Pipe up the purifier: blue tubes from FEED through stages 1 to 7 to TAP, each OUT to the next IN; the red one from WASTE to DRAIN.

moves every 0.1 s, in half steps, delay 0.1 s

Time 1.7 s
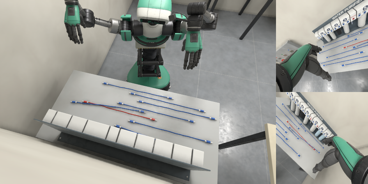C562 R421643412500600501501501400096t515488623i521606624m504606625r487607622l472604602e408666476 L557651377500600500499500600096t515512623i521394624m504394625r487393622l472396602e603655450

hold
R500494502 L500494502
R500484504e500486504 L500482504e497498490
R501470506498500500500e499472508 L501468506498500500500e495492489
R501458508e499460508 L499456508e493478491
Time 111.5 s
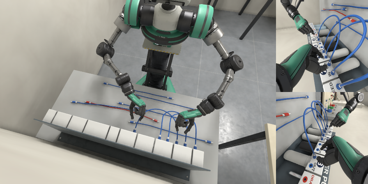C562 R494698314481555419597500477015t515526624i515569625m506544574r490541566l479539559e440692427 L556697297478556420596500473015t515474624i515432625m506456574r490460566l478461559e639683393

hold
hold
hold
hold
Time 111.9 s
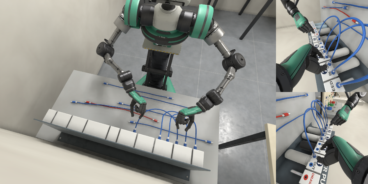C562 R494698315478554419597500474015t515526624i515569625m506544574r490541566l479539559e440692427 L556697298479554419597500475015t515474624i515432625m506456574r490460566l478461559e640683394

B500501500
B499507500
B497517500
B494530500
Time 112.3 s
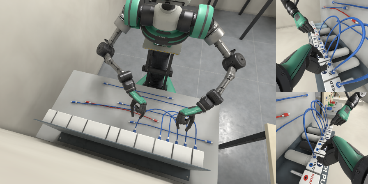C562 R496698315479555419597500475015t515526624i515569625m506544574r490541566l479539559e443692427 L558697298479554419597500475015t515474624i515432625m506456574r490460566l478461559e643683393

B492540501
R513496501 B491545501
B492545501
B493540500
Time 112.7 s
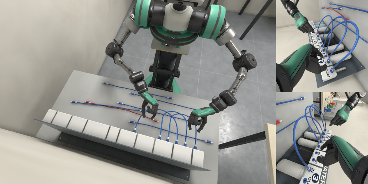C562 R516698314478554419597501475015t515526624i515569625m506544574r490541566l479539559e460692426 L578697297479554419597500475015t515474624i515432625m506456574r490460566l478461559e660683393

R492502500500500498500 B494532500
B496520500
R492500502
hold
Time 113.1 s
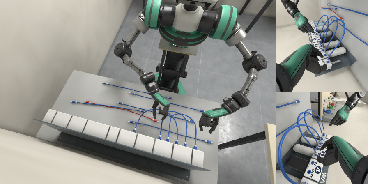C562 R525698313479554419597500475015t515526624i515569625m506544574r490541566l479539559e470692425 L587697296478554419597501475015t515474624i515432625m506456574r490460566l478461559e670683392

hold
hold
hold
hold
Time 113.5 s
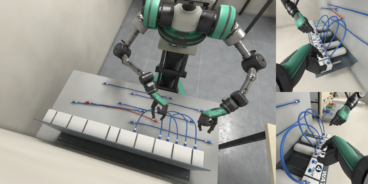C562 R524698313479554419597500475015t515526624i515569625m506544574r490541566l479539559e469692425 L586697296479554419597500475015t515474624i515432625m506456574r490460566l478461559e669683392

hold
hold
hold
hold
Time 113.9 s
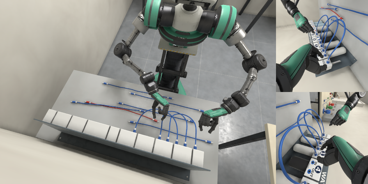C562 R524698313479554419597500475015t515526624i515569625m506544574r490541566l479539559e469692425 L586697296479554419597500475015t515474624i515432625m506456574r490460566l478461559e669683392

R496500507502502500500 L496500507502498500500
R487500516504506499500 L487502516504494499500
R476502527508510498500 L474502527508490498500
R466502536511514495500 L466504538512486497500
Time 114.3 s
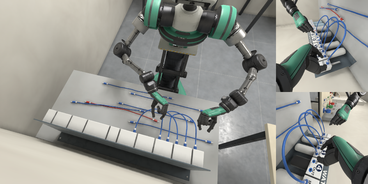C562 R522698316477557421596500471015t515526624i515569625m506544574r490541566l479539559e468692427 L584697299482557420598500479015t515474624i515432625m506456574r490460566l478461559e670683392

R459506548513520495500 L465508550514482498500
R457510556513524495500 L471516557516478498500
R457516565514530497500 L485522562514472497500
R460522570512534497500 L497524563512466497500
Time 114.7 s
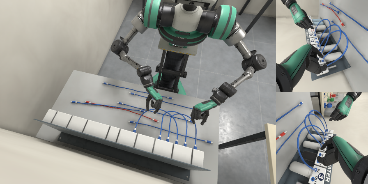C562 R513701328467564431590500456015t515526624i515569625m506544574r490541566l479539559e463693435 L578701310495565424600500493015t515474624i515432625m506456574r490460566l478461559e670684393

R465528573510536498500 L520530561510462498500
R473532573506538500500 L539532556506462499500
R481538571502540501500 L558536551500462498500
R489540569499540504500 L572538546498460499500
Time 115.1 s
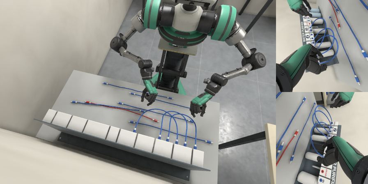C562 R506708345449567446573501432015t515526624i515569625m506544574r490541566l479539560e461697446 L588708323518567428597498523015t515474624i515432625m506456574r490460566l478461559e675686400

R490542565499540504500 L574542541498458499500
R490542558499542504500 L571544536497458497500
R490544548499542504500 L563544529497460495500
R491544539499542504500 L555544523497460495500
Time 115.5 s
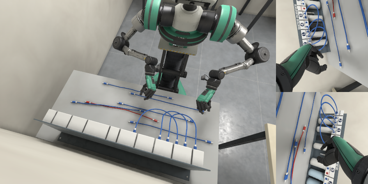C562 R503717357434565462551502414015t515526624i515569625m506544574r490541566l479539560e465704453 L602717331538565434587498549015t515474624i515432625m506456574r490460566l478461559e681685410

R491546529499540504500 L547544513497458497500
R493548520499540504500 L537546507497458497500
R492548510501540506500 L529548501499460494500
R491548504501540506500 L526550497499460494500
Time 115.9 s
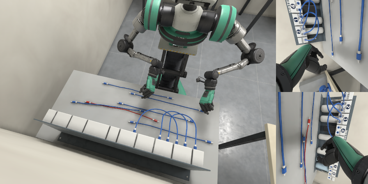C562 R501725361425563479528502404015t515526624i515569625m506544574r490541566l479539560e473711453 L610725332555563445572497569015t515474624i515432625m506456574r490460566l478461559e677693413

R489546499501540504500 L522546490499460494500
R488544495501538504500 L519544485499462496500
R487540481501534504500 L514540474499466496500
R483536467501530504500 L509536461499470496500
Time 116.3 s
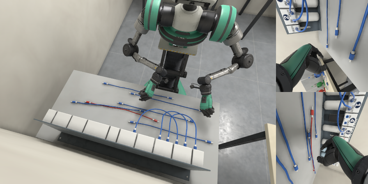C562 R498734360421561501502503400015t515526624i515569625m506544574r490541566l479539560e483715448 L615734330569561461551497586015t515474624i515432625m506456574r490460566l478461559e667703412

R481530449501524504500 L498530445499476496500
R477524434499520502500 L490524430500482498500
R474518416498514500500 L485516415498486499500
R472514406500510500500 L482512404498490499500
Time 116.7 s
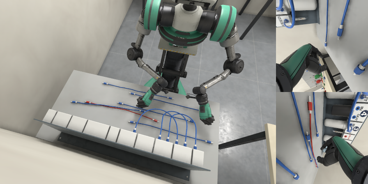C562 R494739348420559513486503401015t515526624i515569625m506544574r490541566l479539560e491715437 L614739317575559472538496593015t515474624i515432625m506456574r490460566l478461559e653709405

R471510404500506500500e527470427 L477508403500494500500
R475508411500504500500e524466432 L479506408500496500500
R479506425498502500500 L481504424498496500500
R483504440498502500500 L485504440498498500500
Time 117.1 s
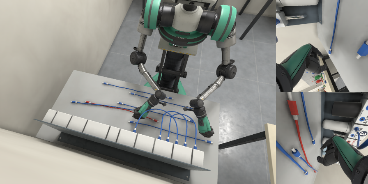C562 R488741330421559518481504402015t515526624i515569625m506544574r490541566l479539560e497708423 L610741299577559476533496594015t515474624i515432625m506456574r490460566l478461559e639707394

R487502458 L489502457
R493500471 L495500470498500500500
R497502486500500498500 L496500484
R499500494
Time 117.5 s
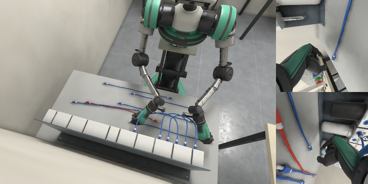C562 R486742324421559518480503402015t515526624i515569625m506544574r490541566l479539560e499705418 L608741292578558476532497595015t515474624i515432625m506456574r490460566l478461559e634706390

L500500500
hold
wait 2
R502510500500498500500t500499500 L502510500t500501500i500499500
R502522500500496500500 L502522500500498500500
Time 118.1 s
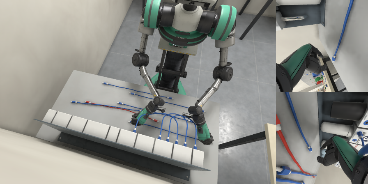C562 R486742324421559518481503402015t515526624i515569625m506544574r490541566l479539560e499705418 L608741292577559476532497595015t515474624i515432625m506456574r490460566l478461559e634706390

R503536497500492500500 L502536501502496500500
R503542495500490500500 L502542501500496500500
R503542495500490500500 L502542500500496500500
R503538497500494500500 L502538500
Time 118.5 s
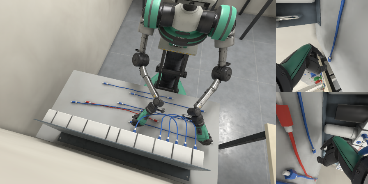C562 R487749323420559513486503401016t515525624i515569625m506544574r490541566l479539560e500706419 L609749292578559478530497595017t515475624i515431625m506456574r490460566l478461559e631707391

R502528500500496500500 L500528500
R502520500 L500520502
R500512500 L500512502
R500508500 L500508500
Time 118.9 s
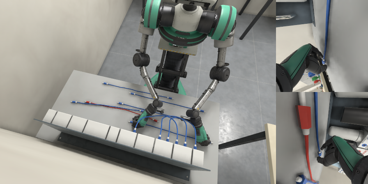C562 R487755322420559511488503401016t515525624i515569625m506544574r490541566l479539560e501707419 L609754292578559478529497596017t515475624i515431625m506456574r490460566l478461559e629707391

L500508500
hold
R500504500 Li501500501
hold
hold
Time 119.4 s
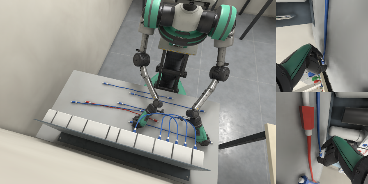C562 R487755323420559511489503401016t515525624i515569625m506544574r490541566l479539560e501707419 L609754292578558478529497596016t515475624i514432626m506456574r490460566l478461559e629707391

hold
Rt500503500i500497500 Lt501497500i501504500
Rt500505500i500495500 Lt501495500i501506500
Ri500494500 Li501506500
Rt500504500i501493500 Lt500496500i501507499
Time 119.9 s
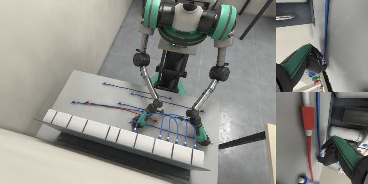C562 R487755322420559511489503401011t515529624i515567626m506544574r490541566l479539560e501707419 L609754291578558478529498596011t515471624i515433626m506456574r490460566l478461559e629707391

Rt500504500i501492499 Lt499496500i501508499
Rt500504500i501491499 Li501509499
Rt500504500i501491499 Lt500496500
Rt500504500 Lt500496500i501510499
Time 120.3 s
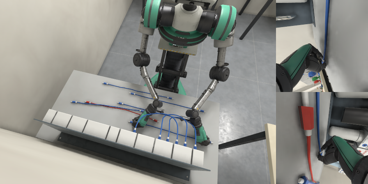C562 R487755322420559511489502401005t515533624i515562626m506544574r490541566l479539560e501707419 L609754291578558478529498596006t515467624i515435627m506456574r490460566l478461559e629707391

Rt500501500i501495499 Lt500496500i501510499
Rt501506498i502491497m500500499r500500499l500500499 Lt500496500i501511499
Rt501511496i502485495m500500497r500500497l501500497 Lt501497499i502510497
Rt502514495i503483494 Lt501492497i502515495m500500498r500500498l501499498
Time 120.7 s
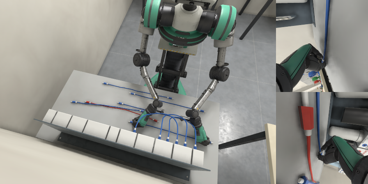C562 R487755322420559511489502401003t515535624i515561626m506544573r490541565l479539558e501707419 L609754291578558477529498596003t515465625i515438628m506456574r490460566l478461559e629707391

Rm500500497r500500497l501501497 Lt502487495i504519493m500500497r500500497
R500506502i503483494m500500497r500500497l501500497 Lt501486495i503519493m500500497l501500497
Rt501513496m500500497l500500498 Lt501486495i503519493m500500497r500500497l500500497
Rm500500497r500500497l500500498 Lm500500497r500500497
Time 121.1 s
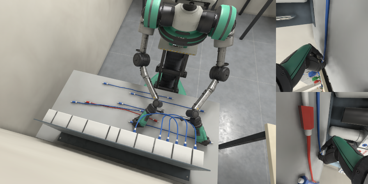C562 R487755322420559511489502401002t515535624i515560626m507544569r490541561l479539555e501707419 L609754291578558478529498596001t515464624i515439626m506456571r491460562l479461556e629707391

Lm500500497r500500497l500500498
Rm500500497r500501497l500501498 Lm500500497r500500497l501499498
hold
R500504502t502516494i503481493m500500497r500501498 L503508503t502483494i504522492m500500497r499499498l500499498
R500498502t503525490i505472488m500500497r500501498l500501499 L503500503t503475489i506530487m500500497
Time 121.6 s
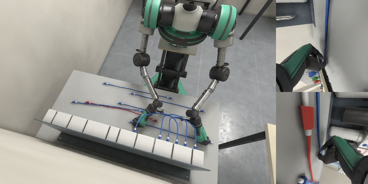C562 R487755322420559511489503401002t515535624i515560626m507544565r490541558l479540552e501707419 L609754291578558478529498596001t515464624i515439626m507456567r490460558l479460553e629707391

R500488502t504526489i506471487m500501498 L503490505t503473488i506531486m500500497l500499498
R502476510t503527488r500501499l500501499 L504478509m500499497r500499499l500499499
R505464519t501521492i503480492m500501499l500501499 L507466519t501479492i504522491r500499499l500499499
R507460535t499513496i502488496r499501499 L509460535t500487496i503515495r500499499e540502512
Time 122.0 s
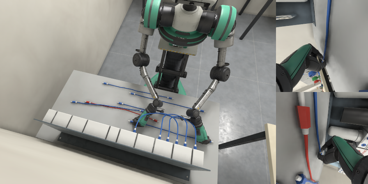C562 R488752324420559511489503401002t517535624i516558625m507545563r490542556l478541551e499708421 L609752293578559478529496596001t516464624i516441626m507455563r490459557l478459552e632708392

R510460549500498500500 L512458548500500500500r500499499
R517462566t500516494i503484494 L516462564500502500500t500483494i503518494r500499499
R520464579500496500500t500519493i503482493e462522555 L520464579500504500500t501480492i503520492r500499499
R526470593500496500500t501522491i504479491e461520564 L524472593500506500500t501477491i503523491
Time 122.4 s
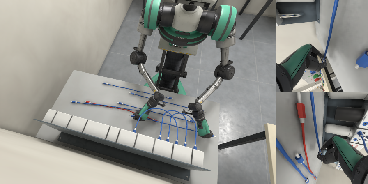C562 R490744334420559509490503401003t516535624i516559626m507546563r489543556l478542551e493712431 L612744303577559477531497595002t516465624i517441626m507455563r490458556l478458551e644709398

R527476598502494500500t501524490i505476490 L523476599502508501500t502475489i504525488
R526476593502490500500t501527488i504474488 L518478595502510501500t502472488i503528487
R523474581500488500500t501528488i504473487 L511476582502514500500t503471487i504529486
R517472566500484498500 L503472567500518500500
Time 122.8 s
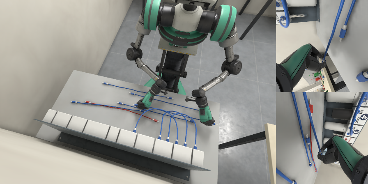C562 R496739353420560504497503400002t516535624i516559626m507546563r489543556l478542551e485715444 L615738322575560472537497593001t516464624i516442626m507455563r490457556l478458551e658708409

R513468550501478498500 L493468553500522502500
R506464532501474498500 L483464537503528503500
R503460518501470498500t502524490i503476489 L475460525503534503500
R500456508501466496500t501521492i502479491 L471456516503536503500t502474489i504526489
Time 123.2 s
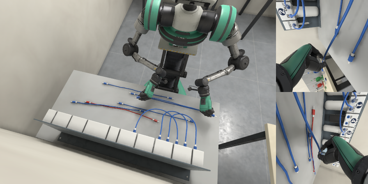C562 R498732361421561491513503401002t516535624i517558626m507546563r489543556l478542551e477713453 L613732332568561459553497584001t516464624i516442626m507455563r490457556l478458551e668703413

R499456504501464496500t501513495i501486495 L468454510503538503500t501481493i503519493
R496454499499464496500t500513496i502487496 L463454507503538503500t501486495i502514495e532460490
R495456495499464496500t500515495i502486495 L458456505501538504500t501485494i502516494
R493456489501464496500 L450456498501538504500t501482493i502519493
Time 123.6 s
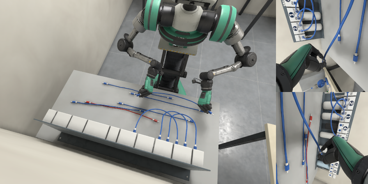C562 R498723361428563472538502408003t516534624i516559626m507546563r489543556l478542551e466706458 L605723333554563444574497567002t516464624i517441626m507455563r490457556l478458551e674695411

R491458482501464496500t501518494i503483494 L445458493503538503500t502479492i503521492
R489458472501466498500t501520492i503480492 L436458485503538503500t502476490i503524490
R487460466501466498500t502523491i504478491 L427460481503538503500t503473489i503526488
R485462458501466496500t502526489i505475489 L417462476503536503500t503471487i502529486
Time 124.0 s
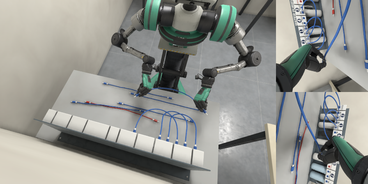C562 R497713355440565454562502422002t516535624i516559626m507546563r489543556l478542551e458697458 L591713331533565432591498542001t516464624i518441626m507455563r490457556l478458551e672693406

R484464453503466495500t502528488i505473487 L410462471505536503500t504471487
R483464449503466495500 L405464468505536503500i505528487
R482464447501468498500 L405464467503536503500
R482468447501468498500 L403468469503536503500
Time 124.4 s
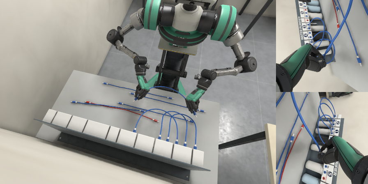C562 R494707346452567444577502436002t516535624i517558626m507546563r489543556l478542551e453689455 L574707325518567428598498522001t517464624i516441626m507455563r490457556l478458551e661695394

R482474447501468498500 L403472469503534503500
R482480445501472496500 L403478467503532503500
R482488447503474495500 L401486468502530501500
R482496447503476497500 L401496468502526501500
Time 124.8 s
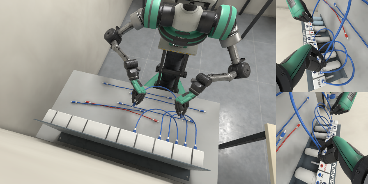C562 R491702333467569436589501455002t515535624i517558626m507546563r489543556l478542551e452685448 L551702317498569428600499496001t517464624i516441626m507455563r490457556l478458551e646693383

R482502447501476498500 L400502466502524501500
R481510443500480500500 L403508461502520501500
R481512441500484500500 L409512457502518501500
R481514441502488500500t503525489i503476489 L423516456502514501500
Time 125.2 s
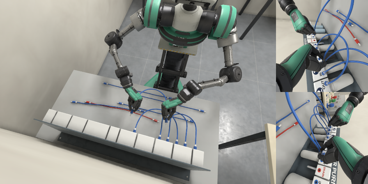C562 R487703323476570433594500467002t515535624i517558626m507546563r489543556l478542551e456685438 L533702311488570430598499483001t517464624i516441626m507455563r490457556l478458551e629690376

R481514443502490500500t503522491i503479491 L435514457500512502500
R485512450500492500500t503524490i503477490 L452514459500508500500
R490508459500494500500t502516494i500484494 L466512463500504500500
R492506469t502514495i499487495 L480508470
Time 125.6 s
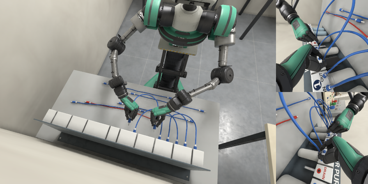C562 R484706312482571432597500474002t516535624i517559626m507546563r489543556l478542551e461685428 L520705302483571432597500475001t517464624i516441626m507455563r490457556l478458551e616685374

R494504477t502513496i502488496 L490506478
L498502486t501478491i504521491
Lt500486495i502514495
R500498500
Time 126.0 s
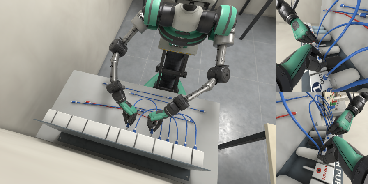C562 R483707308482571432597500475002t517535624i516559626m507546563r489543556l478542551e463684425 L518706298482571432597500475001t514464624i524442626m507455563r490457556l478458551e613684373

L500500502t503486495i494514494
Lt505486495i500514495
hold
hold
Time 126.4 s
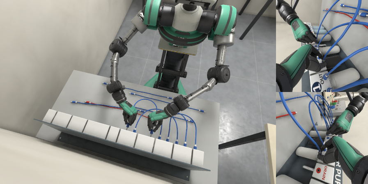C562 R483707307482571432597500475003t517535624i516559626m507546563r489543556l478542551e463684425 L518706298482571432597500475002t517465624i516441626m507455563r490457556l478458551e613684373

Lt501485495
hold
hold
R500500498492498502500 L499500496496502501500
